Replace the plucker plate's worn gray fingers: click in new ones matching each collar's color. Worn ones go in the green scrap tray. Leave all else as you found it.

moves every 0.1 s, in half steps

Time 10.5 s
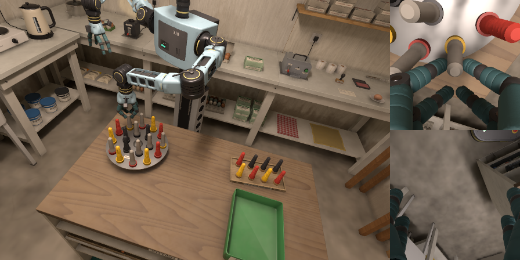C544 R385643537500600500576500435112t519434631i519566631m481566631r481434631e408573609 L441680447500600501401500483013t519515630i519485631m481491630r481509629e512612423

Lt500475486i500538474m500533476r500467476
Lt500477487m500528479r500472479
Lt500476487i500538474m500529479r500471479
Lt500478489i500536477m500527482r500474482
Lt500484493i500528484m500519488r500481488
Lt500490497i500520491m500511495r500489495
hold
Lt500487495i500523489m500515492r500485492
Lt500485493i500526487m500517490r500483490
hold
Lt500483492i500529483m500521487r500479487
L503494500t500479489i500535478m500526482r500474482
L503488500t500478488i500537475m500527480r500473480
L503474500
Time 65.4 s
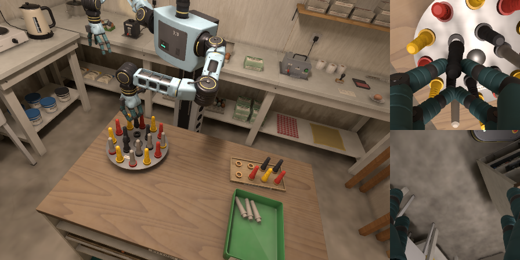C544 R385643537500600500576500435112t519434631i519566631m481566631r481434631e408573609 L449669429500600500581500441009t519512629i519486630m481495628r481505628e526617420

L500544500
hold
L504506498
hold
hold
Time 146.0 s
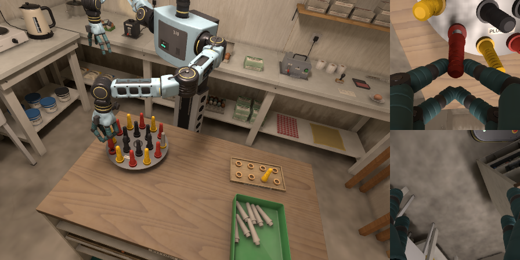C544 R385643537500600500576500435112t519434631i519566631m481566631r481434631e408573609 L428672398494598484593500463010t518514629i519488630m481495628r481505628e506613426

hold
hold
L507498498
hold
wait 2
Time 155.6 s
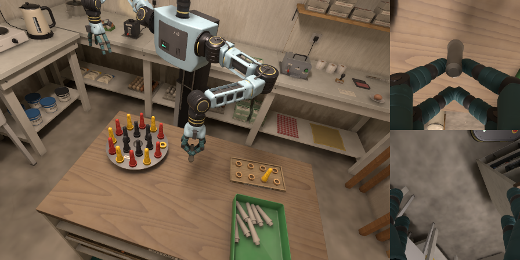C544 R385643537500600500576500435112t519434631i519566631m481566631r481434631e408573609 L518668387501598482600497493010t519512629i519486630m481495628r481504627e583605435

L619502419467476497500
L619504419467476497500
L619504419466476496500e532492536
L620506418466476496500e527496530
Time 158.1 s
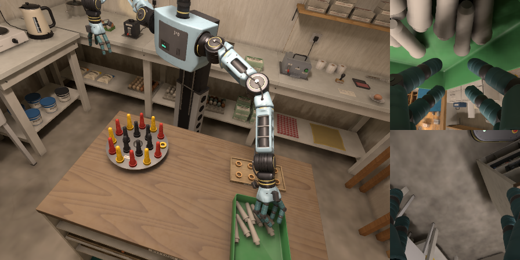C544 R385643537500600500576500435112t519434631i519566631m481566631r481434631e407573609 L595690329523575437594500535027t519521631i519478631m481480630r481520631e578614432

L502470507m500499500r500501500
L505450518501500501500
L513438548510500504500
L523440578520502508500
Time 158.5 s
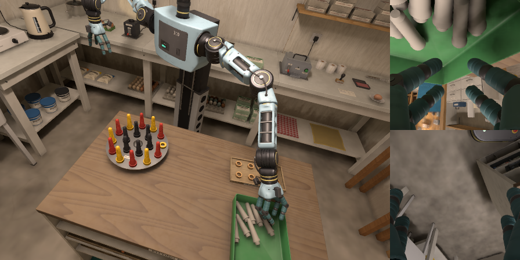C544 R385643537500600500576500435112t519434631i519566631m481566631r481434631e408573609 L596684332523576439594500535027t519521631i519478631m481479631r481521631e583610435

L530448602529502510500
L532460612536502514500e562464571
L531470614540502516500e549478565
L529480612542502517500e537482557
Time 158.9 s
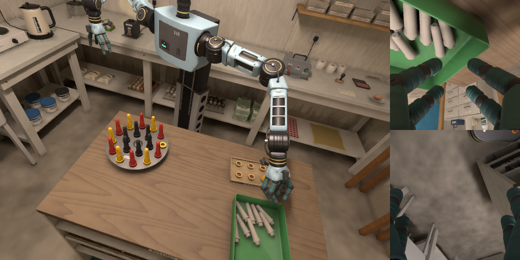C544 R386642537500600500576500435112t519434631i519566631m481566631r481434631e407573609 L601677349518586453594500535027t519521631i519478631m481479631r481521631e594603446

L531488614543502518500e530482553
L531492614542502517500e526484546
L529498609537502516500e523490543
L526502598530502512500
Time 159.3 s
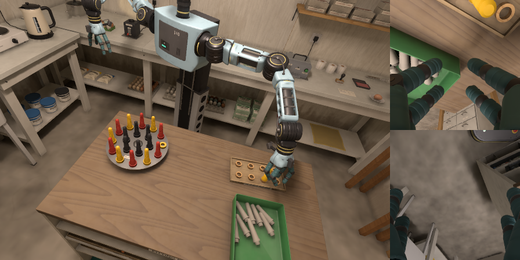C544 R385643537500600500576500435112t519434631i519566631m481566631r481434631e407573609 L606676367509596473594500534027t519521631i519478631m481479631r481521631e599600455

L520506579522502509500
L515506557514502505500
L508504532
L503502517504500501500
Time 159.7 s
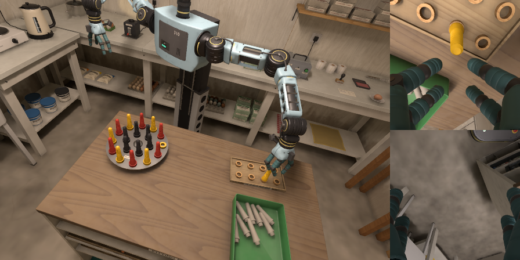C544 R386642537500600500576500435112t519434631i519566631m481566631r481434631e407573609 L609677378505598482595501533027t519521631i519478631m481479631r481521631e601599460

hold
L500500503
hold
hold
L500510503
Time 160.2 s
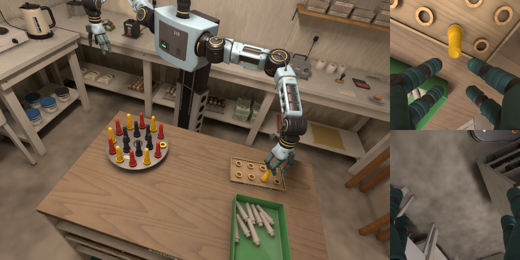C544 R385642537500600500576500435112t519434631i519566631m481566631r481434631e407573609 L609677378505598484594501533027t519521631i519478631m481479631r481521631e601599460

L500526503
L500540503
L499546501t500499500i500502500m500501500r500498500
L499538501t500489500i500511500m500511500r500489500
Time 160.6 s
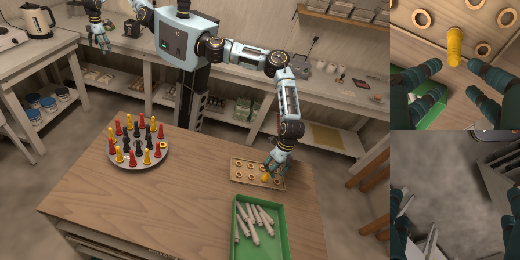C544 R385642537500600500576500435112t519434631i519566631m481566631r481434631e407573609 L609682378505599484594501533026t519521631i519479631m481479631r481521631e600600458

L499528501t500497501i500502500m500502500r500498500
Lt500492497i500514495m500514495r500486495
L500506503t500483491i500527486m500527486r500472485
Lt500480491i500529485m500529485r500471485
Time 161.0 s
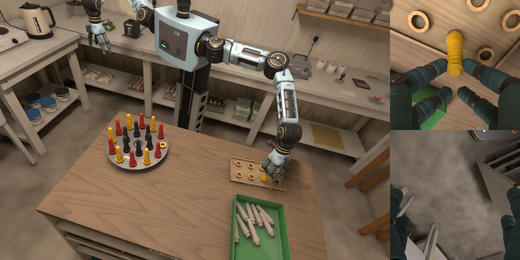C544 R385642537500600500576500435112t519434631i519566631m481566631r481434631e407573609 L609686378505599484594501533012t519514630i519486630m481489629r481511629e600600457

Lm500520489r500480489
Li500528485r500480489
Lt500482491m500520488r500480487
Lt500481491i500529484m500521487r500479487
Li500530483r500478486
L497500503t500480490i500530482m500522486r500478485
Li500531481m500523485r500477485
Lr500477484
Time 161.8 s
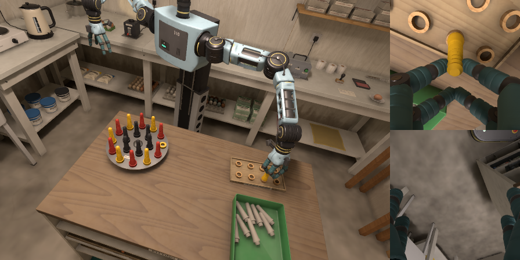C544 R385642537500600500576500435112t519434631i519566631m481566631r481434631e407573609 L609686379505598483594501533009t519513629i519487629m481495627r481505627e600600457

Lt500477488i500534478m500526482r500474482
Lt500476487i500535476m500527480r500473480
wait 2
L499470501
L492442503
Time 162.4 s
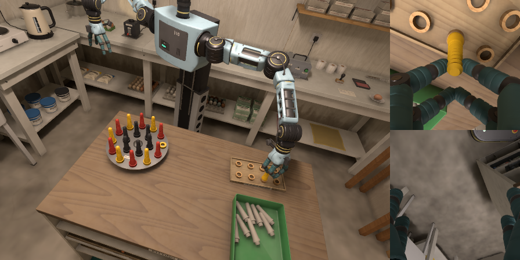C544 R386642537500600500576500435112t519434631i519566631m481566631r481434631e407573609 L609684379505598484594501533009t519512629i519487629m481495627r481505627e600600457

L461426513500504500500e513480534
L426428524500506500500e514482541
L392444531500510500500
L371458536500514500500
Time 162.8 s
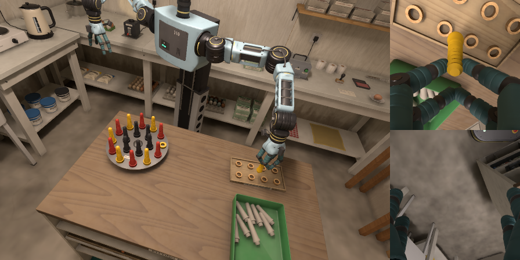C544 R386642537500600500576500435112t519434631i519566631m481566631r481434631e407573609 L597673382505598483596500529009t519512629i519487629m481495627r481505627e602597463

L361472537500518500500
L357478539500520500500
L357480539501522501500e498498496
L357480539501522501500e495504485
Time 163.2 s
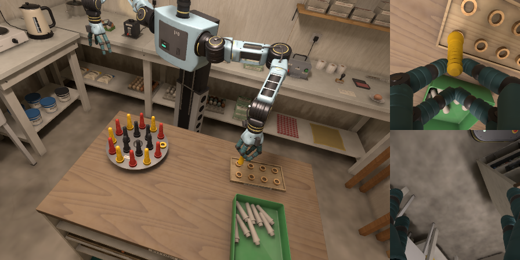C544 R385643537500600500576500435112t519434631i519566631m481566631r481434631e407573609 L577670387504598482598500520009t519512629i519487629m481495627r481505627e602594465

L357482539501524501500e492510473
L356484540501524501500e489510465
L357484539500524503500e484514458
L356486538500524503500
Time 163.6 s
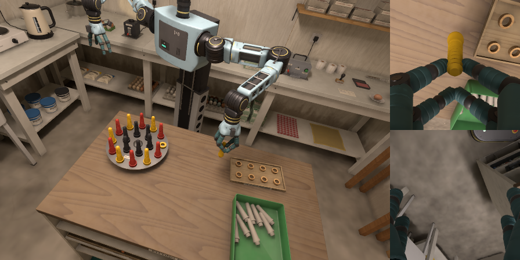C544 R385643537500600500576500435112t519434631i519566631m481566631r481434631e407573609 L550667394501598482600500505009t519512629i519487629m481495627r481505627e600596460

L357488539501526501500
L356490540501526501500
L359492540501524501500
L359492540500524503500
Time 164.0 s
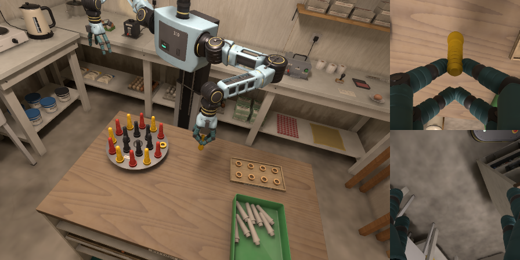C544 R385643537500600500576500435112t519434631i519566631m481566631r481434631e408574609 L526665401499599483600500491009t519512629i519487629m481495627r481505627e595600448

L359494540500522503500
L359494540499522501500
L359496540499520501500e405536411
L360498539499518501500e392536419
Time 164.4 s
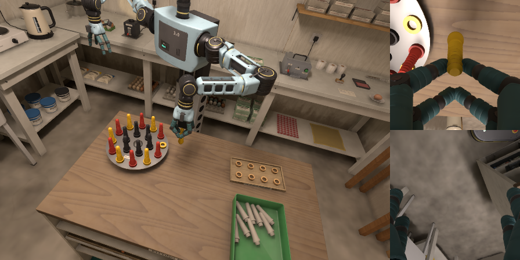C544 R385643537500600500576500435112t519434631i519566631m481566631r481434631e408573609 L506665406497598483598500481009t519512629i519487629m481495627r481505627e582607434

L370508537500514500500e393534430
L387520534501512501500e402536447
L423534524e429526467
L459542514
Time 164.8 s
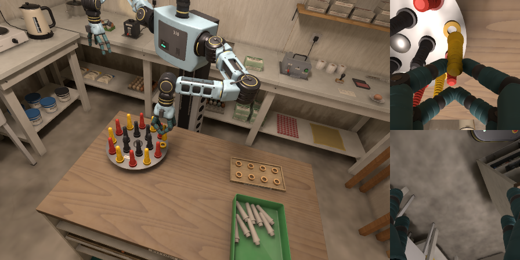C544 R385643537500600500576500435112t519434631i519566631m481566631r481434631e408573609 L485668412496599484596500473009t519512629i519487629m481495627r481505627e565612424

L486532506
hold
L501506501
hold
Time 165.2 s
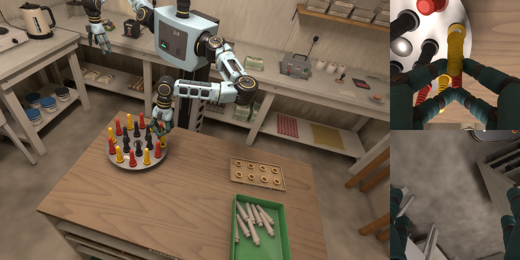C544 R385643537500600500576500435112t519434631i519566631m481566631r481434631e408573609 L484672412495599484596500473009t519513629i519487629m481495627r481505627e563613423

hold
hold
L504508498
L507516498
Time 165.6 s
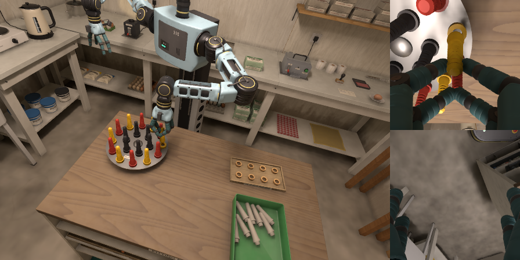C544 R385643537500600500576500435112t519434631i519566631m481566631r481434631e408573609 L484673412495599484596500473009t519513629i519487630m481495627r481505627e563614423

L507524498
L503526500
L501524501
L501522501
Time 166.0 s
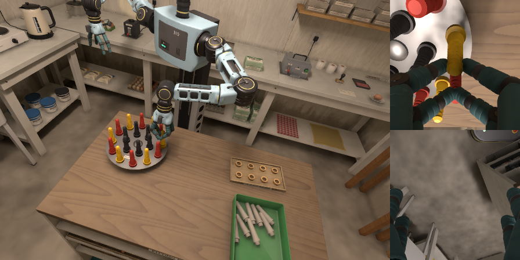C544 R385643537500600500576500435112t519434631i519566631m481566631r481434631e408573609 L484676412495599484596500473009t519513629i519487630m481495627r481505627e563615423

L501514501
hold
hold
hold
Lt499477488i500536475
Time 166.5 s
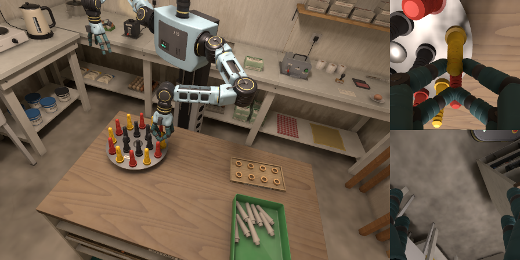C544 R385643537500600500576500435112t519434631i519566631m481566631r481434631e408573609 L484678412495599484596500473009t519513629i519487630m481495627r481505627e563615423

hold
hold
hold
L503498500
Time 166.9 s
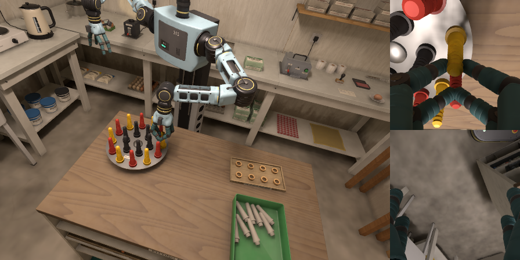C544 R385643537500600500576500435112t519434631i519566631m481566631r481434631e408573609 L484678412495599484596500473009t518513629i519487629m481495627r481505627e563615423

hold
hold
L503508500t501474485i500540470m500531476r500469475
L504518498t501473484i500540469m500532475r500468474
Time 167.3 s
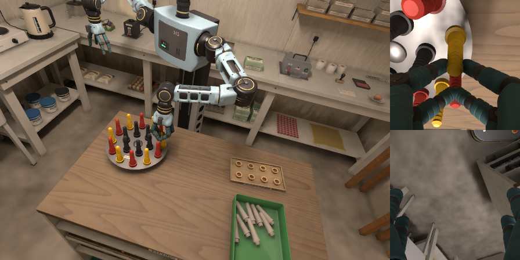C544 R385643537500600500576500435112t519434631i519566631m481566631r481434631e408573609 L484678412495599484596500473009t518513629i519487629m481495627r481505627e563615423

L504526498i500541468m500532474
L504530498
L504536498
L506540497t500473484i500540470
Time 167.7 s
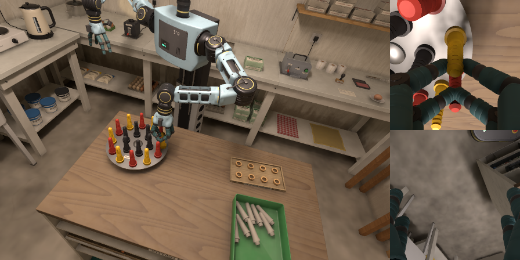C544 R385643538500600500576500435112t519434631i519566631m481566631r481434631e407573609 L484680412495598484596501473008t519513629i519488629m481495627r481505627e563616423

L506538497
L506536497
L504522498
L503508500
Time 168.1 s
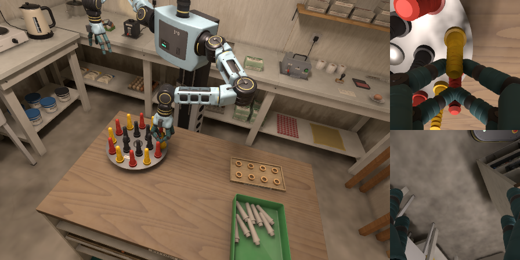C544 R385643538500600500576500435112t519434631i519566631m481566631r481434631e407573609 L484680411495599484596501473008t519512628i519487629m481495627r481505627e563616424

L501500501
L501494501t500480490i500533480m500525482r500474482
L501494501t500493497i500512495m500509495r500490495
Lt500501500i500499500m500499500r500501500
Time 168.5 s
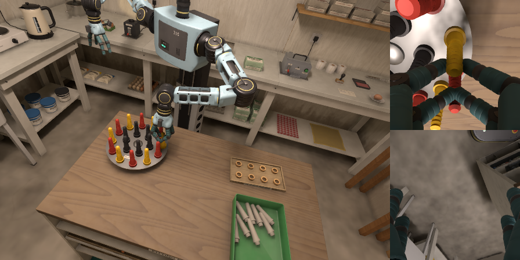C544 R385643537500600500576500435112t519434631i519566631m481566631r481434631e407573609 L484680411495599484596500473009t519512628i519487629m481495627r481505627e563616423

Lt500503500i500497500m500497500r500503500
Lt500503500i500497500m500497500r500504500
hold
Lm500497500r500503500
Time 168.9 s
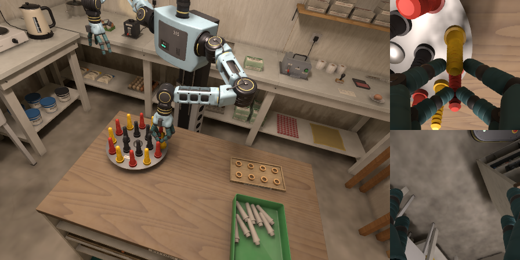C544 R385643537500600500576500435112t519434631i519566631m481566631r481434631e408573609 L484680411495599484596500473017t519516629i519483630m481491627r481509628e563616424

Lt500502501i500498500m500492502r500508502
Lt500504502i500497501m500490503r500510503
Li500496501m500491503r500509503
Lt499503501m500494502
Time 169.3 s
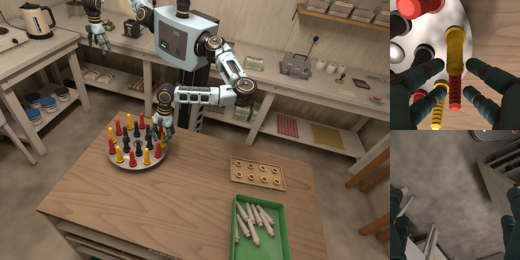C544 R385643537500600500576500435112t519434631i519566631m481566631r481434631e408573609 L484680411495599484596500473023t519520630i519480630m481482630r481519631e563616424

Lm500496501r500504501
Lt500502501
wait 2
L503472503
L504442507
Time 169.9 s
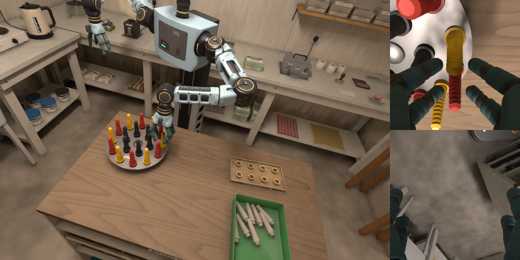C544 R385643537500600500576500435112t519434631i519566631m481566631r481434631e408573609 L484679411495599484596500473027t519522631i519479631m481479631r481521631e563616424

L515408519
L527390536
L539388550
L544398558
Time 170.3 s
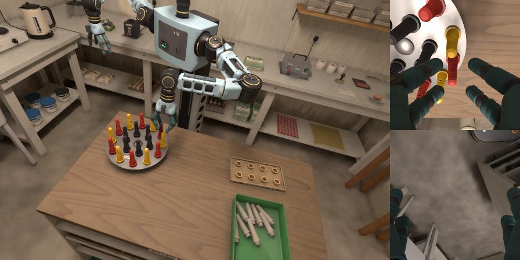C544 R385643537500600500576500435112t519434631i519566631m481566631r481434631e408573609 L488663416494598483596501473027t519522631i519479631m481479631r481521631e567611425

L539420552e529490513
L531442543e510524510
L521466525e503534506
Le500528503
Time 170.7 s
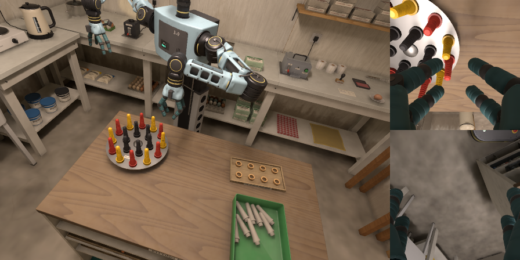C544 R385643537500600500576500435112t519434631i519566631m481566631r481434631e407573609 L493652423494598483596501473027t519522631i519479631m481479631r481521631e571612427

hold
hold
hold
hold
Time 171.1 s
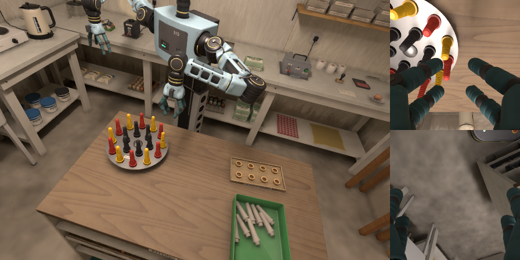C544 R385643537500600500576500435112t519434631i519566631m481566631r481434631e407573609 L493651423495599484596501473027t519522631i519479631m481479631r481521631e571613427

hold
hold
hold
hold
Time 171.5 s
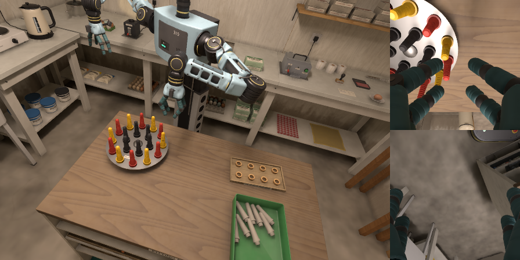C544 R385643537500600500576500435112t519434631i519566631m481566631r481434631e407573609 L493651423495599484596500473027t519522631i519479631m481479631r481521631e571613427

hold
hold
hold
hold
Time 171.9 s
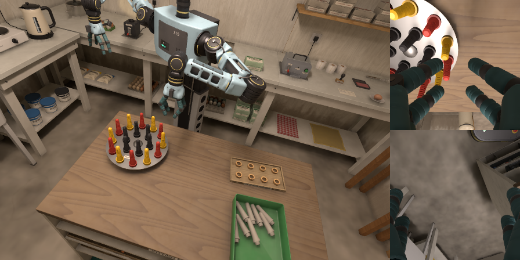C544 R385643537500600500576500435112t519434631i519566631m481566631r481434631e407573609 L493651423495599484596500473027t519522631i519479631m481479631r481521631e571613427

done
